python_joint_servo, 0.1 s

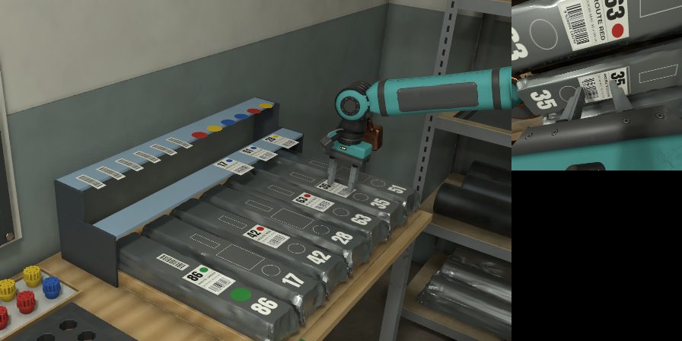R joints 8 3 103 0 71 99, 682 -93 93, 5 -1 -100, 95 -30 5, 46. Camera 509 1312 782, 25 -87 -43, -95 -30 5
arm.servo_j([0.145, 0.049, 1.798, -0.007, 1.244, 1.735])
arm.gripper.move(0.046)

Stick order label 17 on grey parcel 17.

arm.servo_j([0.077, 0.036, 1.769, -0.069, 1.064, 1.826])
arm.gripper.move(0.030)
